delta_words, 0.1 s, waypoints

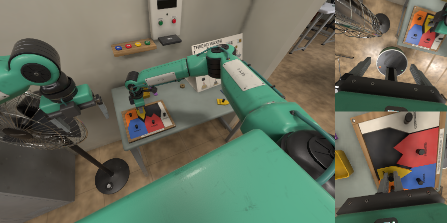R -154 601 481, 0 100 0, 35 0 -94, 14. L -260 358 240, 0 100 0, 90 0 44, 110. Camera 654, 0 79 62, 100 0 0

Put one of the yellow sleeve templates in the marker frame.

R down 4 away 1 tipaway 0 close 14 L right 1 tipaway 0
